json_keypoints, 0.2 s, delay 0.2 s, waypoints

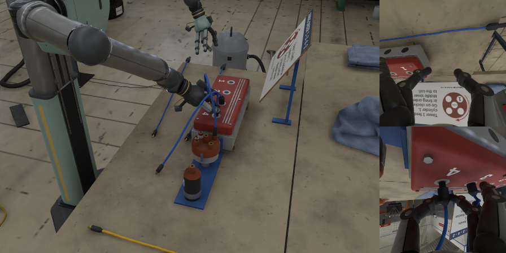R 622 -39 964, 65 41 -64, -48 87 8, 14, tips 0 -14 143, 23 79 145, 0 18 148, -23 72 148. L 490 421 1004, 47 -10 -88, 22 98 0, 45, tips 0 32 145, 23 -103 129, 0 -31 146, -23 -102 129. Base. Camera 865 -1123 1682, -25 77 -59, 95 30 -1
{"right": {"points": [544.8, -88.0, 1041.4, 630.7, -53.8, 963.1, 614.2, -23.7, 965.7], "thumb": [0.0, -13.9, 142.9], "index": [23.0, 78.7, 144.9], "middle": [0.0, 18.3, 147.7], "ring": [-23.0, 71.7, 147.5]}, "left": {"points": [434.2, 433.2, 1109.1, 497.2, 452.5, 1003.7, 482.8, 388.9, 1003.6], "thumb": [0.0, 32.3, 144.9], "index": [23.0, -102.8, 128.9], "middle": [0.0, -30.6, 146.5], "ring": [-23.0, -102.3, 129.4]}, "base": [0.0, 0.0, 0.000]}

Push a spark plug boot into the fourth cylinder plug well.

{"right": {"points": [541.5, -88.9, 1022.8, 623.7, -48.6, 944.6, 613.8, -31.2, 945.8], "thumb": [0.0, 14.9, 125.9], "index": [23.0, 78.4, 145.1], "middle": [0.0, -30.0, 114.1], "ring": [-23.0, 77.1, 145.8]}, "left": {"points": [433.4, 433.6, 1109.3, 497.0, 451.9, 1004.0, 481.9, 388.5, 1004.1], "thumb": [0.0, 32.7, 144.9], "index": [23.0, -103.3, 128.3], "middle": [0.0, -29.7, 146.8], "ring": [-23.0, -101.5, 129.9]}, "base": [-0.1, -0.3, 0.000]}
